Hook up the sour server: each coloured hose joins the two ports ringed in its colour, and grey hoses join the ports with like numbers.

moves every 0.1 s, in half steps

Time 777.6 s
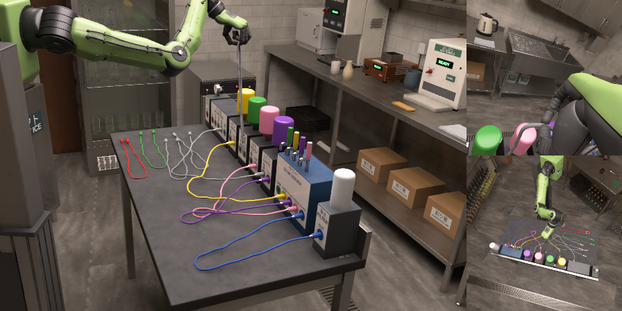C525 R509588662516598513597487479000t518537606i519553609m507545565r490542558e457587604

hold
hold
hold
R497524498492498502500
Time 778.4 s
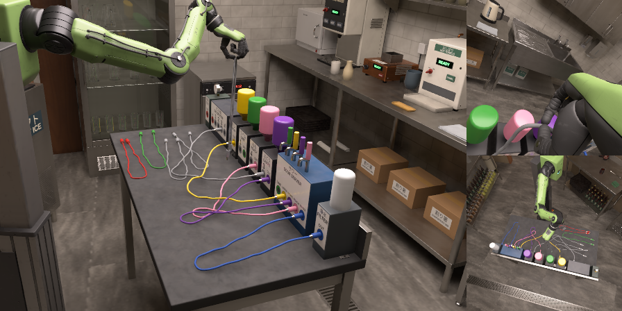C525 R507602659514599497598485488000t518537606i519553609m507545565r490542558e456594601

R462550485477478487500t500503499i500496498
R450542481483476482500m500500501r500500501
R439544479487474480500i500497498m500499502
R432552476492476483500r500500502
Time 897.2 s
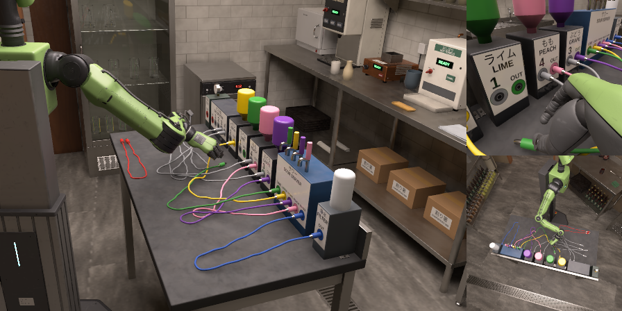C525 R493698669542581541576493436006t516532623i516562623m506544573r490541565e452649594

R521526523500504507500t499493502i499506502m500500502r500500501
R507538504503500507500
R502540497503498507500r500500502
R501536498501498506500
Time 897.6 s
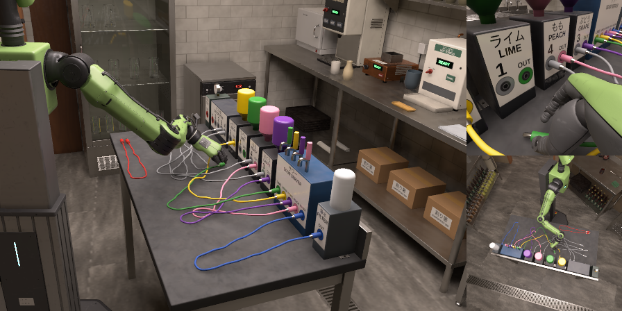C525 R495706672538583541576498435014t515526624i515567625m507544575r490541566e449652597

R500528500501498506500
R499522502
R500512500
hold
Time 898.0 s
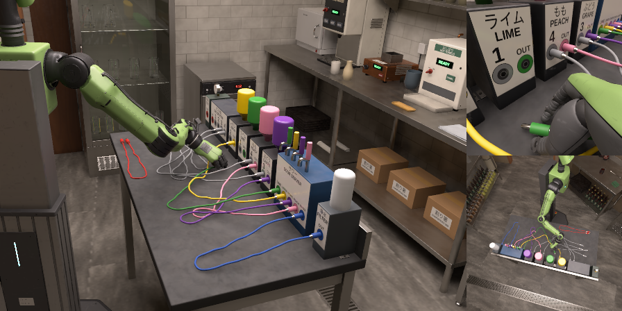C525 R495710672535584542576500435015t516526624i515568625m507544575r490540566e447654598

R500502500500500500500
Ri500501500
Rt499505500i500496500
hold
Rt499505500i500495500
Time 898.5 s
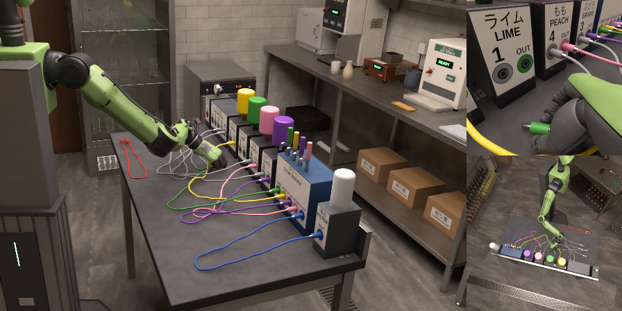C525 R495710672535583542576501435010t516529625i515565625m507544575r490540566e447654598

Rt499505500i500495500
Rt499505500i500495500
Rt499505500i500494500
Rt499506500i501494500
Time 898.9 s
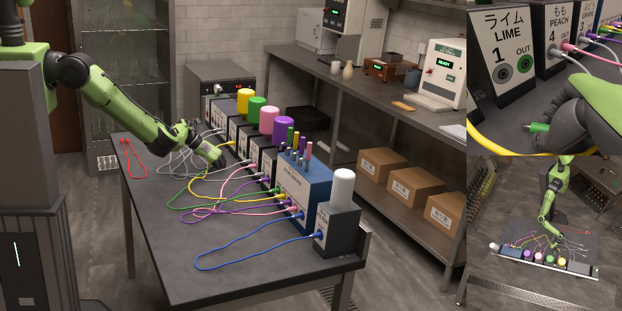C525 R495710672535583542576500435005t516533625i515561626m507544575r490540566e447654598

Rt500505498i501495498m500500499
Rt500512495i502488495m500500497r500500497
Rt501519492i503482492
Rt501520493i503482493m500500497r500500497
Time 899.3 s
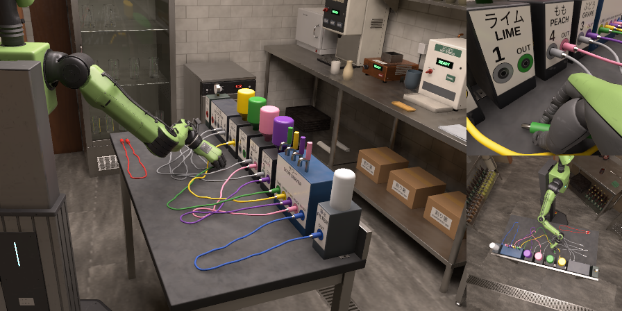C525 R495711672535583542576501436003t516534624i516559625m507544572r490541564e447654598

Rm500500497r500500497
Rm500500497
Rm500500497r500500497
hold
R501496498m500500497r500501497
R495478497498502496500
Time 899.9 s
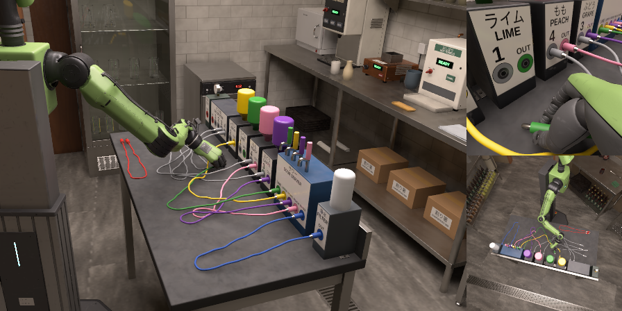C525 R495711672535584542576500435003t516534624i516559625m507544567r490541559e447654598

R489458495497502493500t501516494i503485494m500500497r500501497
R478450493498502492500t500510497i501490497m500500497r500501498
R472452488500502493500t500508498i501492498
R481470492m500501498r500501499
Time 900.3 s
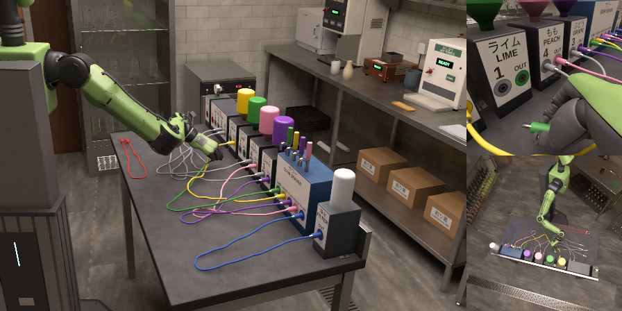C525 R491701671540582541575496434003t516534624i516560626m507544564r490542556e450651595

R494490498498500499500t501511497i502489497
R500500500t501509497i502491497
hold
Ri501491497
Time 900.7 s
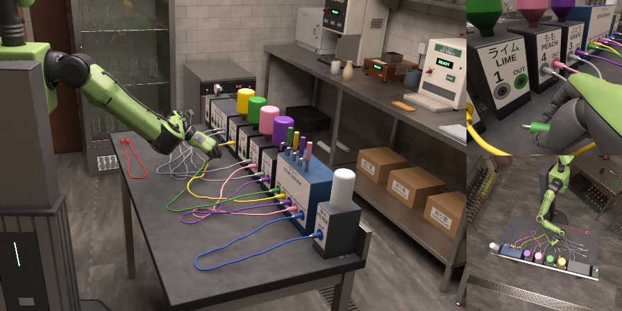C525 R491700670541582540575495434004t516534624i516560626m507545563r490543556e451651595

hold
R500498500500502500500
R508490498504508498500
R516480494506516494500
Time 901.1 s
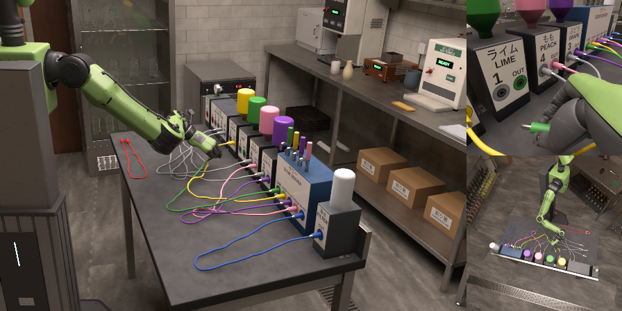C525 R491699670542581540573495432004t516534624i516560625m507545563r490543556e451650596

R523472491507522493500
R527468492507526493500
R532468492507530493500
R533474490507532493500
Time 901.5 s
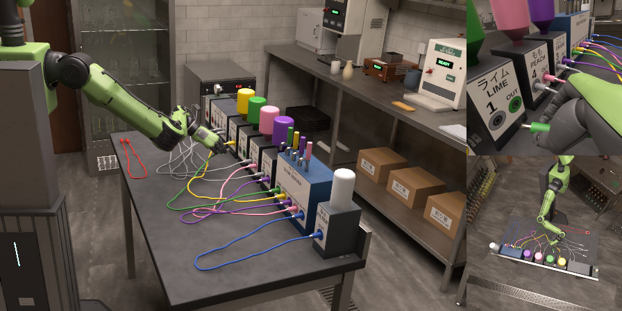C525 R498692668554577535559496419004t516534624i516560625m507545563r490543556e452649600

R534482489506532494500
R533492490504530501500
R528506494501528506500
R521518497499522509500
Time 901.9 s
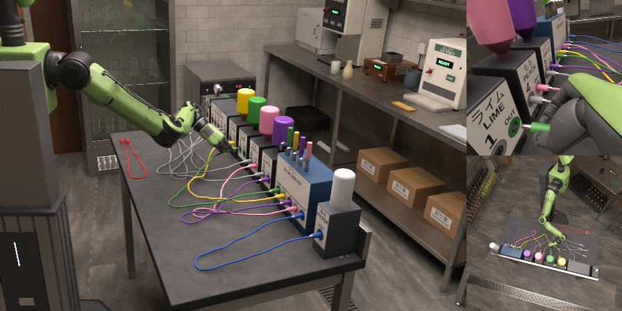C525 R504690666561575526541498409004t516534624i516560625m507545563r490543556e450649607

R513524502498516511500
R506524502499510509500
R502514501499506504500
R500502500499502502500
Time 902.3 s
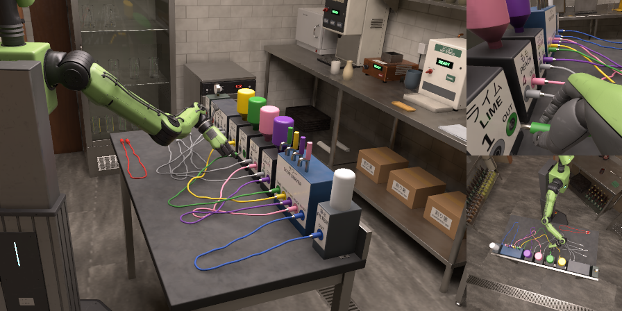C525 R507696666558580518531500405004t516534624i516560625m507545563r490543556e448650613

hold
Rt502509497
R502500501
R509500504502500501500
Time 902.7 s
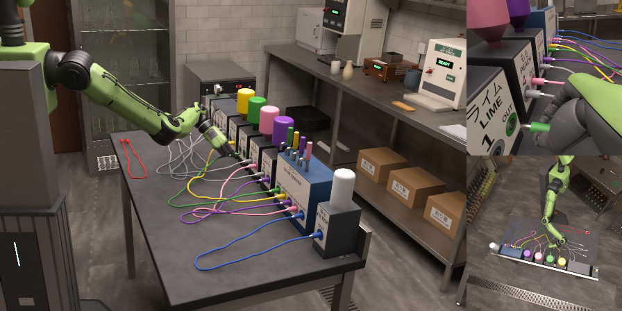C525 R507696666557580518531499405004t516534624i516560625m507545563r490543556e448650613

R517498507
R517498507503500499500
R513500506
R511498505502500501500
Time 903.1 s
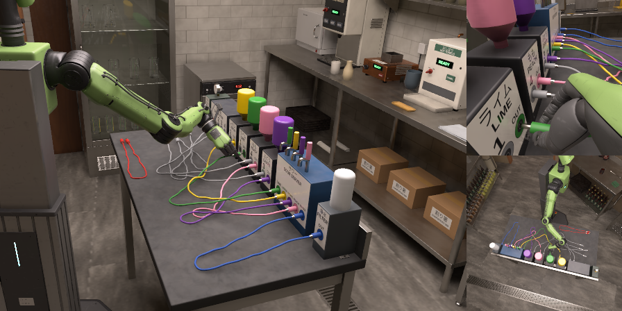C525 R510696667557580519531501405004t516534624i516560625m507545563r490543556e448649615

R511498505
hold
hold
Rt502511497i502488496
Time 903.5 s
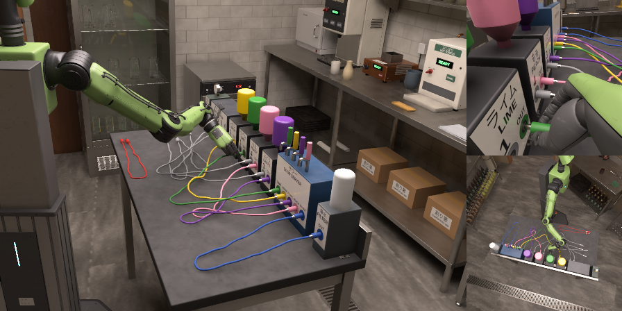C525 R512695668557580520531502405004t516534624i516560626m507545563r490543556e448649616

R505500503t503517494i503483493
R507500504503500499500t503522492i504478491
R508500506t504524491i505476490
R510500507t504526489i505473487
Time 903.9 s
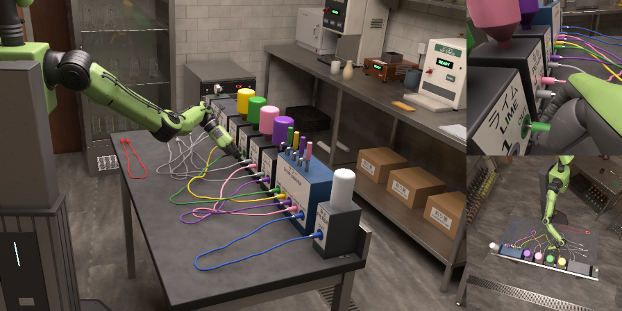C525 R512695668557580520530503405002t515535624i516560625m507545563r490543556e448648617

R512500508502500501500
R514500507
R513502506502498501500
R512500508503498499500
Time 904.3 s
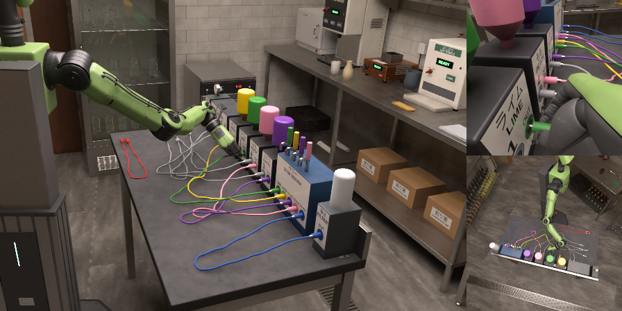C525 R514696669556580521530504405002t515536623i516560625m507545563r490543556e448648618

hold
hold
Rt506524490
hold
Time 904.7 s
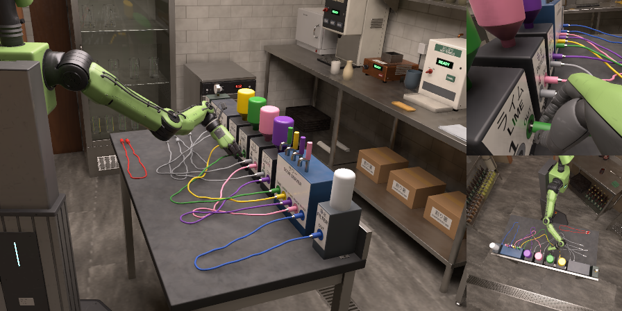C525 R514695669556580521530504405002t514536623i515561625m507545563r490543556e448648618

Rt505518493i504478491
R507500504t502506498i501492498
R502500504t500499500i500501500
R499502502500500500500t500498500i500502500
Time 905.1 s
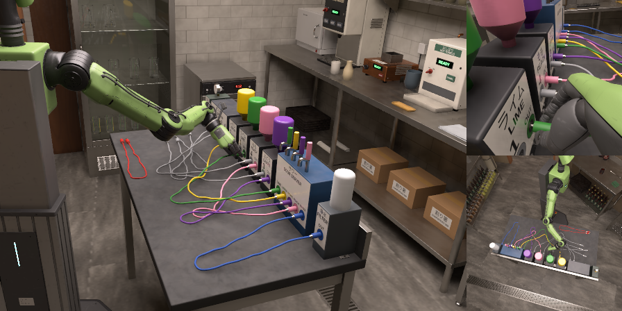C525 R514695669556580522531504405004t514535623i515563626m507545563r490543556e448648618

R497502498498498499500t500496500i500502499
R489500495494492498500t500496500i500502499
R486498493492486497500i500502500
R486498493492482497500
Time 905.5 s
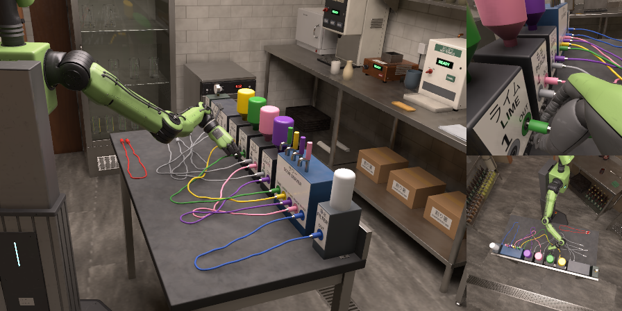C525 R512695668556580523538500407009t514531623i515566625m507545563r490543556e449649615

R487498491492482497500t501498500m500499502r500499502
R488500492492482497500t501498501m500498506r500499505
R490500493492482497500t501497501m500498507r500499505
R490500493492482497500i500499500m499500505r500499506
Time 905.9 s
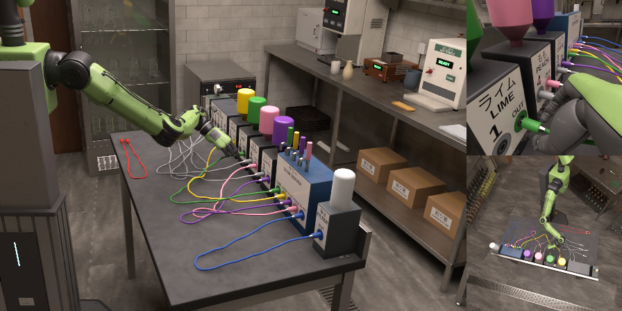C525 R509695667554580525550493414011t515529624i515566626m507543569r490542561e450649608

R489500495494484498500m499501504r500499505
R494502498496490499500m500501503r500499504
hold
Rm500500502
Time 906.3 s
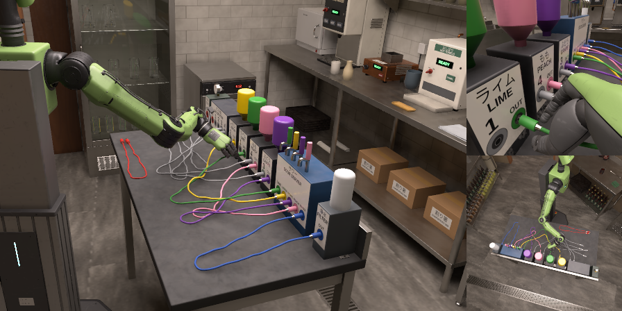C525 R508696666553581526555491417012t515528624i515566626m507544572r490540565e451649605

Rr500500501
Rt500503500i500495500m500500502
R498498499t500504500i500494500
Rt500504500i501494500m500500501
Rt500504500i501494500
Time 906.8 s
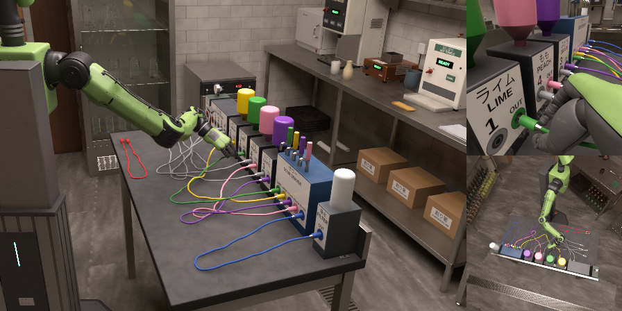C525 R508696666553581526555491417005t515532624i516560626m507544574r490540566e451649605

R500500500t500503500i501494500
Rt500504500i501493499
Rt500504500i500498499
Rt500504500i500499499
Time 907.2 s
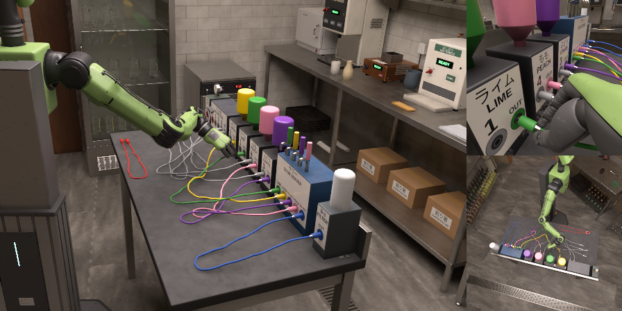C525 R508696666553581526555491417000t515535624i516557626m506544574r490540566e451649605

Rt500505500
Rt500505498i501492498
Rt502514495i503482494m500500497r500500497
Rt503524490i505472488
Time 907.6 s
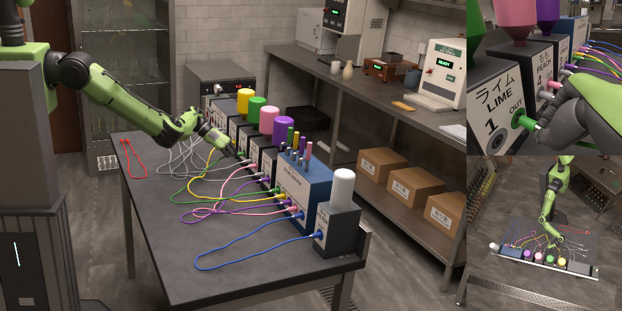C525 R508696666553581526555491417000t515537624i516556626m506544574r490540565e451649605

Rt504527488i506471486m500500497r500500497
Rt504530486i506469484m500500497r500500497
R503500502i506468483m500500497
Rt504530485m500500497r500500497
R505500503m500500497r500501497
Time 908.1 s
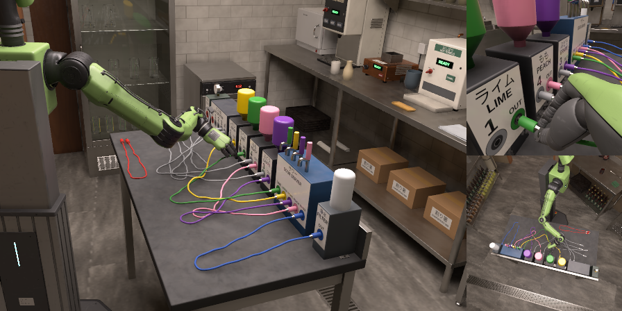C525 R508695666553581526555491417000t515537624i516555626m506544569r490541561e451649605

R512498508m500500497
R516498513502498501500m500500497r500501497
R521500516504498501500m500500497
R528502516r500501498
